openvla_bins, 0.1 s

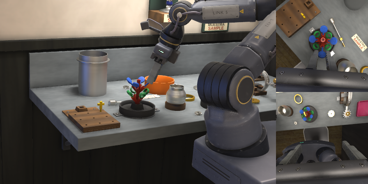R 405 -244 1451, -5 95 29, 88 -9 46, 110. L 44 -42 1431, -38 85 37, 29 -27 92, 20. Base. Camera 499, 6 -95 -29

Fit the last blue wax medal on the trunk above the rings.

128 128 128 128 128 128 255 126 129 129 128 128 128 0 128 128 128
